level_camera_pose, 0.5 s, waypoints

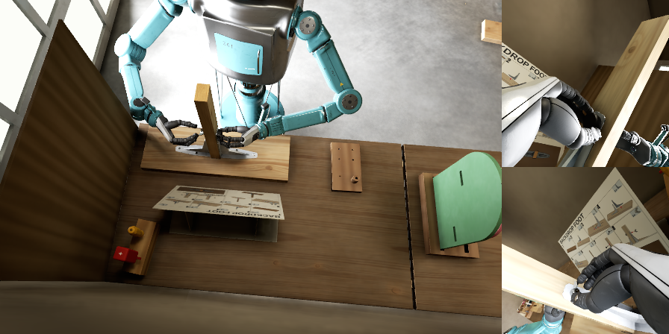R -197 1066 513, 100 -4 9, 9 26 -96, 17, tips 15 31 124, 21 63 125, 4 63 125. L -97 1074 505, -99 -3 11, 8 43 90, 22, tips 15 -27 124, 22 -65 125, 3 -62 126. Base. Camera 1294, 1 94 33, 100 -1 0
R451767378600496509509526404017t500500500i500500500m500500500 L476769376401497511508543590022t500500500i500500500m500500500 B500500500

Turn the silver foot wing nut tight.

R451767380599514502512424436017i500500501m500501500 L476769376401496511508543590007t501483495i498511497m501504498
